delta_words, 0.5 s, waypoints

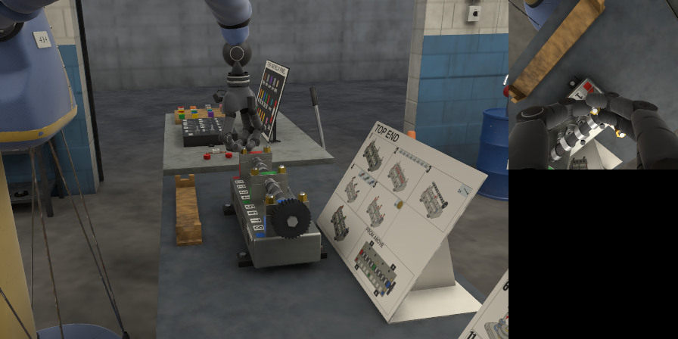R -42 349 1223, 1 100 0, 62 -1 78, 0, tips 0 -14 159, 15 -2 155, -15 18 161. Base. Camera 513, -1 31 95, 100 2 0

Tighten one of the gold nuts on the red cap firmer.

R right 1 up 4 away 2 tipaway 0 open 13t500490500i500514501m500509500 B500500500
